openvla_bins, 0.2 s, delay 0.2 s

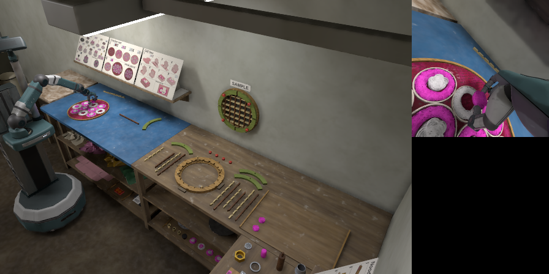R -1033 -316 2746, 1 81 59, 48 -52 70, 21, tips 17 22 106, 17 71 108, 7 45 63. Base. Camera 1393, -1 -81 -59

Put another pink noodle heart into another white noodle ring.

127 133 133 128 127 127 13 128 128 128 128 128 128 128 128 128 128 128 128
